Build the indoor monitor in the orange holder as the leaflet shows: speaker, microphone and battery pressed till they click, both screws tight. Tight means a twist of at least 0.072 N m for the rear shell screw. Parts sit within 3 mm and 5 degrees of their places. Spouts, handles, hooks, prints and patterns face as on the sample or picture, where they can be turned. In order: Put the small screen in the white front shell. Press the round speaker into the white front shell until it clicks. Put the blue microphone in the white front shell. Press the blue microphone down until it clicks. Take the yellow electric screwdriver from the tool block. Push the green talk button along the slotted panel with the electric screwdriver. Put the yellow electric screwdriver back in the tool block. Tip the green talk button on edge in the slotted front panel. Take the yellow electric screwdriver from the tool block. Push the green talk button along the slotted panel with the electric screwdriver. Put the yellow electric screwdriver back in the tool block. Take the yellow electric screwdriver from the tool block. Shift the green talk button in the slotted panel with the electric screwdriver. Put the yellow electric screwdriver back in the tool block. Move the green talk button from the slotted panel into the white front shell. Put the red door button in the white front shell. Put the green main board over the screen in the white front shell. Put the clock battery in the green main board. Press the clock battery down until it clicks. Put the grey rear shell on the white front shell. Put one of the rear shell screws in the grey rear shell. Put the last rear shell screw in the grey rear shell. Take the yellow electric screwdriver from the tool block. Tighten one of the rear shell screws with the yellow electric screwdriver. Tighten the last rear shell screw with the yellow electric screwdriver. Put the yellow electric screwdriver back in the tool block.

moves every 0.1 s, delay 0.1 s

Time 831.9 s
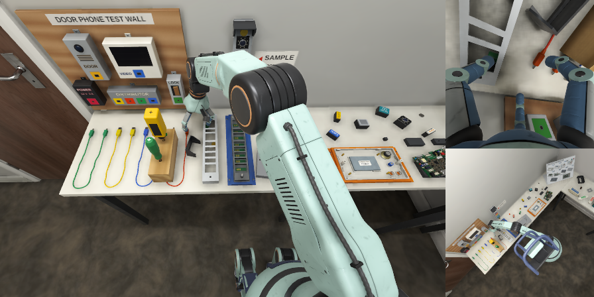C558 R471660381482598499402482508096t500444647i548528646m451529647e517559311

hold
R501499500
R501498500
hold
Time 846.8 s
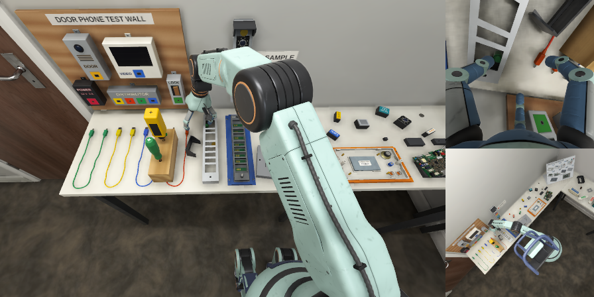C558 R473658381481598499402481507096t500444647i548528646m451529647e518557311

hold
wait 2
R498500500
R496501500
R496502500
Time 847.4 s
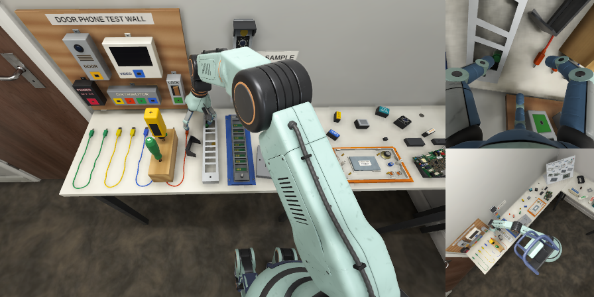C558 R472658381481598499402481507096t500444647i548528646m451529647e518558311

R497502500
R498502500
R499502500
R499502500
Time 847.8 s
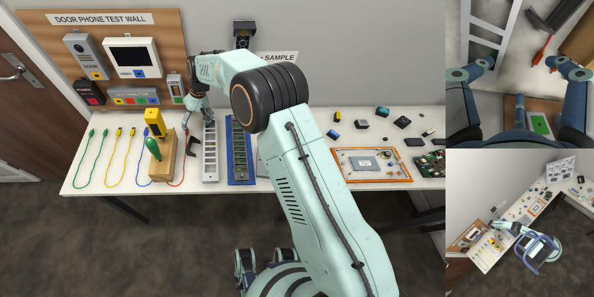C558 R471659381481598499402481507096t500444647i548528646m451529647e517559311

hold
R501501500
hold
R502500500
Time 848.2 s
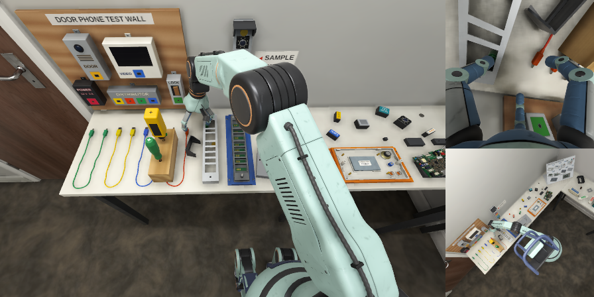C558 R471659381481598499402481507096t500444647i548528646m451529647e517559311

R502500500
hold
R501499500
R500498500t500499500
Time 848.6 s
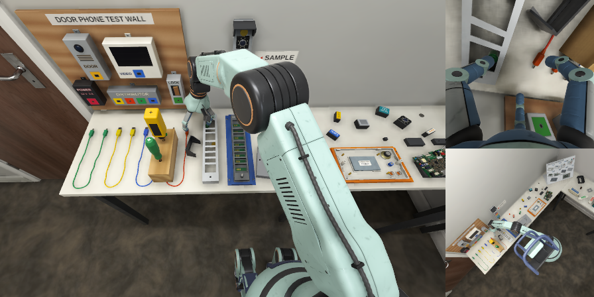C558 R471659381481598499402481507096t500444647i548528646m451529647e517559311

R499499500
R497500500
R497501500
R498501500
